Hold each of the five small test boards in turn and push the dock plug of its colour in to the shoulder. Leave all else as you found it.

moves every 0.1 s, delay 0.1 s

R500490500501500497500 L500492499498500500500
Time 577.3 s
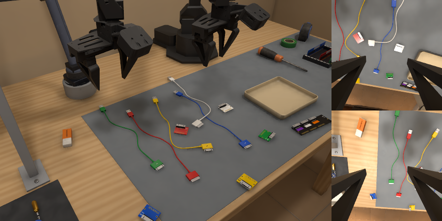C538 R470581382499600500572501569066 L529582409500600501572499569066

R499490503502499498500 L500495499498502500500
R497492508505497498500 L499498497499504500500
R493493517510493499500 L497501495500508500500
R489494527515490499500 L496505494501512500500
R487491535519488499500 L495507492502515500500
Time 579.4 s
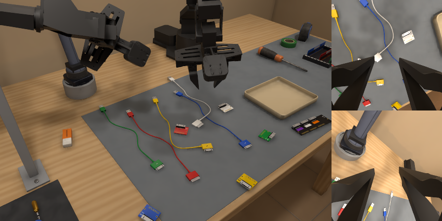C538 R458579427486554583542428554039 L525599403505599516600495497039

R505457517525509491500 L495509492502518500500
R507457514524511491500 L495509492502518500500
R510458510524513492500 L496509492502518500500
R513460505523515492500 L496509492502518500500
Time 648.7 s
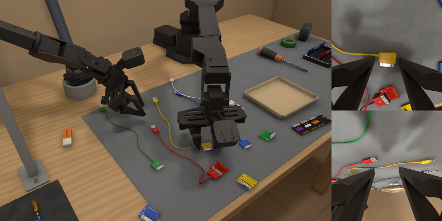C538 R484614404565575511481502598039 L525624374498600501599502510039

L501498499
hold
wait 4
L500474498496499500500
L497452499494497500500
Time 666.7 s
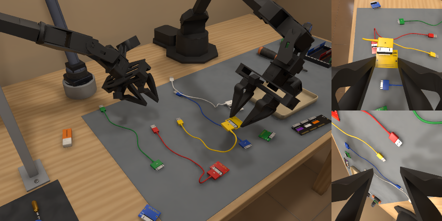C538 R490606403565575509427559535043 L540601369445578472454500589034

R492470489487484494500 L519537466498494499500
R494470490488486494500 L514538474498496500500
R495472492491488494500 L510534481
R496472493493491494500 L507528486
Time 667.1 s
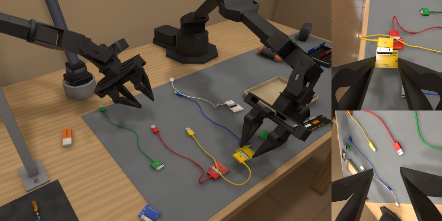C538 R487604400565576508424564511043 L545614360446579469449500586034

R497474494495493495500 L505521492498498500500
R499474496498495495500 L503514497499499500500
L502506499
R501476498501499495500
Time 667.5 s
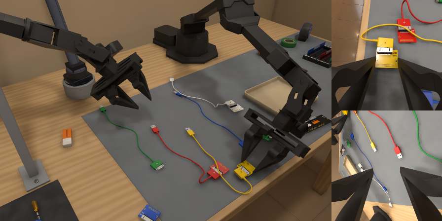C538 R485604398565576507424565500043 L546623358447579469448499586034

hold
L501498499499499500500
hold
hold
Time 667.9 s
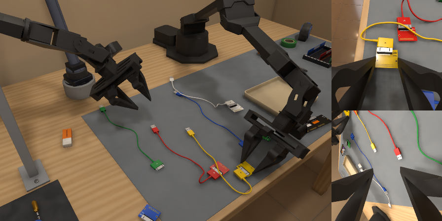C538 R485604397565576507424565499043 L546623358446578468448499586034

L501498499499499499514
hold
hold
hold
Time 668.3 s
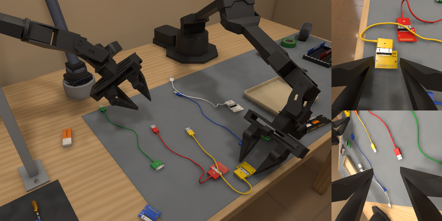C538 R485604397565576507424565499043 L546623358445577468448499586046

L502498498
hold
hold
L505477500496501496518
L508459501493504494500
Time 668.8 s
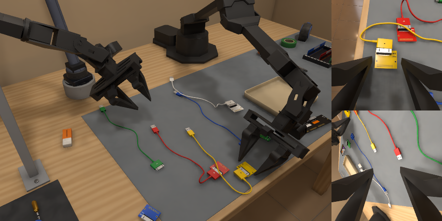C538 R485604397565576507424565499043 L546623358445577468448499586047

L508453502491508489500
L507450501490512485500
L504452499489515482500
L500459498489516481500
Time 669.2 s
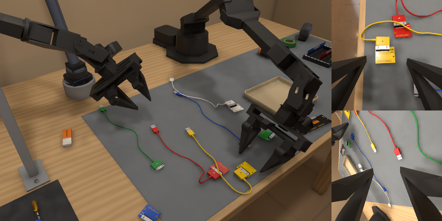C538 R485604397565576507424565499043 L548620360450582470456506590065

L499462496488517481500
L499463494488517481500
L500465494489517481500
L500467494489517481500
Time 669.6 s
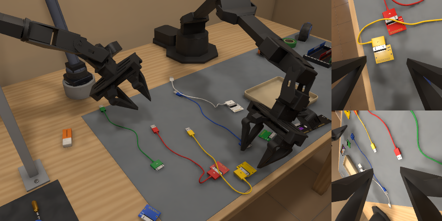C538 R485604397565576507424565499043 L548619361460588474476517595065

L499467493489517481500
L499465492488518481500
L499466492489518482500
L499467492490518482500
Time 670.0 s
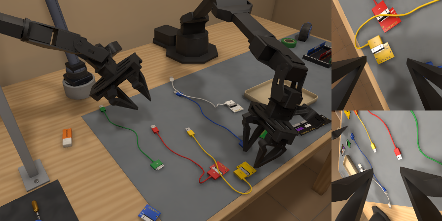C538 R485604397565576507424565499043 L548619361472593476498525597065

L499467492491518482500
L499466491490518482500
L498465489490518482500
L499464489490518482500
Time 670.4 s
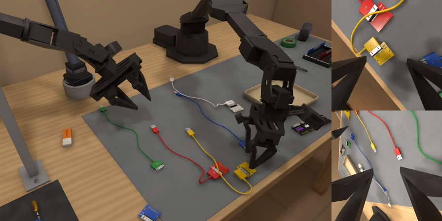C538 R485604397565576507424565499043 L547620360483596477522526594065

L498465490491518482500
L498466489491519483500
L498466489492519483500
L498466489492519483500
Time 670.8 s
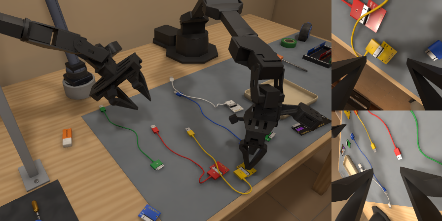C538 R485604397565576507424565499043 L547619359495597477545523586065

L498466488492518483500
L497468488492518483500
L496483489495519484500
L496498491498519484500
